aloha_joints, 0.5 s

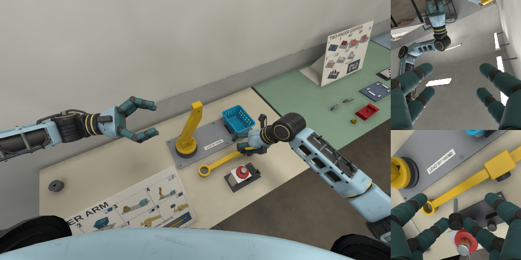R joints 14 45 -34 112 52 -75 131, 437 -175 174, 19 31 -93, -2 -95 -32, 72, tips 18 -44 132, 19 44 131, -19 16 129, -19 -16 129. L joints 61 83 -92 117 8 48 -59, 392 141 393, 18 -98 0, 91 16 38, 58, tips 19 37 130, 19 -37 131, -19 -37 131, -19 37 131. Torso joints 927. Base. Head 3 57. Camera 123 4 764, 54 3 -84, 5 -100 0
[1.062, 1.447, -1.613, 2.042, 0.136, 0.829, -1.029, 0.52, 0.019, 0.037, 0.130, 0.019, -0.037, 0.131, -0.019, -0.037, 0.131, -0.019, 0.037, 0.131, 0.252, 0.790, -0.594, 1.950, 0.915, -1.306, 2.293, 0.65, 0.018, -0.044, 0.132, 0.019, 0.044, 0.131, -0.019, 0.016, 0.129, -0.019, -0.016, 0.129, 0.927, 0.000, 0.000, 0.000, 0.053, 0.994]

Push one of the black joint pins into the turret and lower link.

[1.062, 1.449, -1.613, 2.043, 0.137, 0.829, -1.030, 0.52, 0.019, 0.037, 0.130, 0.019, -0.037, 0.131, -0.019, -0.038, 0.131, -0.019, 0.038, 0.131, -0.146, 0.488, -0.708, 1.903, 0.022, -0.459, 2.304, 0.65, 0.018, -0.044, 0.131, 0.019, 0.045, 0.131, -0.019, 0.001, 0.124, -0.019, -0.002, 0.124, 0.927, 0.000, 0.000, 0.000, 0.054, 0.994]
